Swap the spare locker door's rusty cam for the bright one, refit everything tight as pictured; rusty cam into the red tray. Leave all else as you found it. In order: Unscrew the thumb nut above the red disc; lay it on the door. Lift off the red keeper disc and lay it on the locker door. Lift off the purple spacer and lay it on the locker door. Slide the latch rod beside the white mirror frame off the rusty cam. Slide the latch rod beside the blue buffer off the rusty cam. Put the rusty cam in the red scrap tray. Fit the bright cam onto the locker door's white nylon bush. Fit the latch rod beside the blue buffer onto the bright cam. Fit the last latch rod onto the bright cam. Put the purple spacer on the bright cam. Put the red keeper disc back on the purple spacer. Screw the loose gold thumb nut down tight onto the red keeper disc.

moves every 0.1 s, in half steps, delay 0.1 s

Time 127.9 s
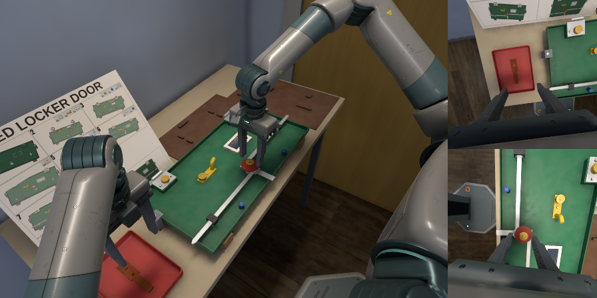C543 R513656402500600500424500565068e583556439 L445642324500600500558500581080e461590242

R631398535500418500500
R643398538500410500500
R634410535499416498500
R613430528500428497500
R579458518500448497500e572508526
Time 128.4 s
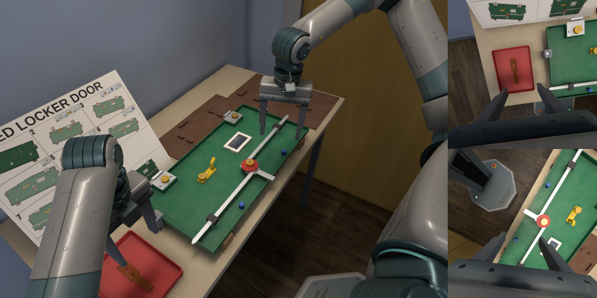C543 R538635409499600500401499515090e613553452 L445642324500600500559500581080e461590242

R548478511
R524496505
R511508502
R506510501
R503508500500498500500
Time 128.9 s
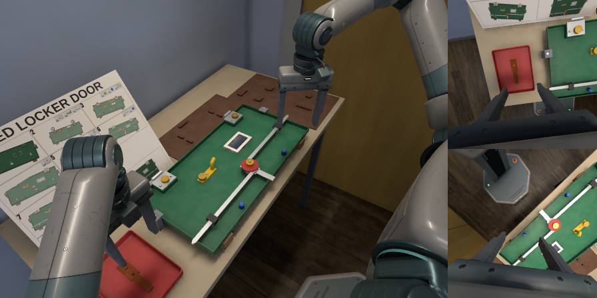C543 R545632410500600500400500497090e618554454 L445642324500600500558500581080e461590242

hold
hold
hold
hold
hold
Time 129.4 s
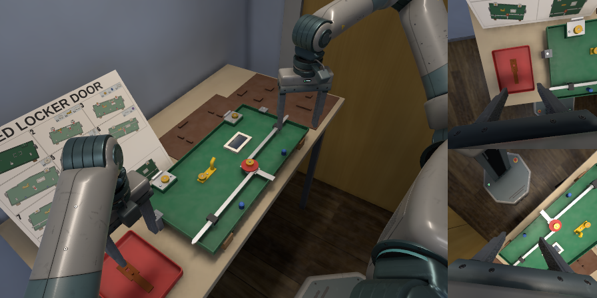C543 R545633410500600500400500496090e618554454 L445642324500600500559500581080e461590242

hold
hold
hold
hold
hold
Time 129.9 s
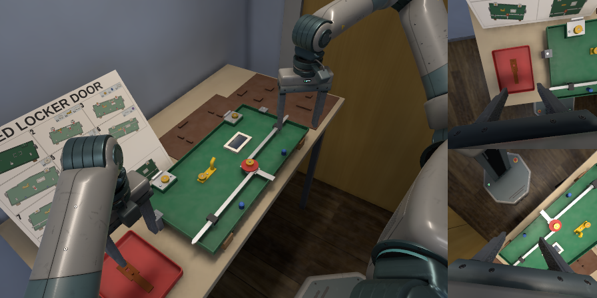C543 R545633410500600500400500496090e618554454 L445642324500600500558500581080e461590242

done
